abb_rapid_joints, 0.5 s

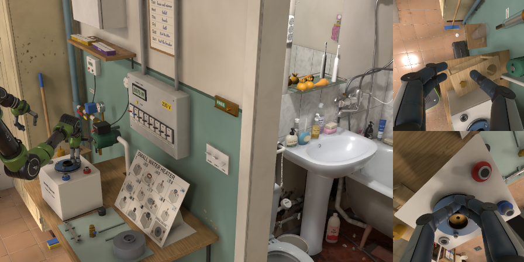R joints -26 20 83 14 -66 158, 582 57 237, -1 0 -100, -68 -73 1, 0, tips 0 -4 142, 12 1 143, -12 6 145. L joints 33 6 111 37 -75 121, 550 440 321, 31 14 -94, 87 -44 22, 42, tips 0 30 146, 12 -28 146, -12 -29 147. Torso joints 841. Base. Camera -408 -1610 1207, 68 62 -40, 67 -74 1
T_ROB_R: MoveAbsJ [-26.5,20.0,82.7,14.2,-65.6,158.2], vmax, fine, tool0;
T_ROB_R: g_MoveTo 0.0;
T_ROB_R: Set_thumb [0.0,-4.2,142.4];
T_ROB_R: Set_index [11.5,1.0,143.1];
T_ROB_R: Set_middle [-11.5,6.2,145.4];
T_ROB_L: MoveAbsJ [32.8,6.1,111.0,36.8,-75.3,120.7], vmax, fine, tool0;
T_ROB_L: g_MoveTo 41.6;
T_ROB_L: Set_thumb [0.0,30.0,145.6];
T_ROB_L: Set_index [11.5,-28.5,146.4];
T_ROB_L: Set_middle [-11.5,-28.9,146.6];
Set_torso [841.2];
Set_base [0.0,0.0,0.0];

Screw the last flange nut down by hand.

T_ROB_R: MoveAbsJ [-27.1,19.7,83.4,11.5,-64.8,162.7], vmax, fine, tool0;
T_ROB_R: g_MoveTo 14.1;
T_ROB_R: Set_thumb [0.0,-15.4,145.5];
T_ROB_R: Set_index [11.5,15.6,146.5];
T_ROB_R: Set_middle [-11.5,14.7,146.0];
T_ROB_L: MoveAbsJ [32.9,6.2,110.9,36.8,-75.3,120.6], vmax, fine, tool0;
T_ROB_L: g_MoveTo 42.0;
T_ROB_L: Set_thumb [0.0,29.9,145.0];
T_ROB_L: Set_index [11.5,-28.7,146.4];
T_ROB_L: Set_middle [-11.5,-29.0,146.7];
Set_base [0.0,-0.1,0.0];
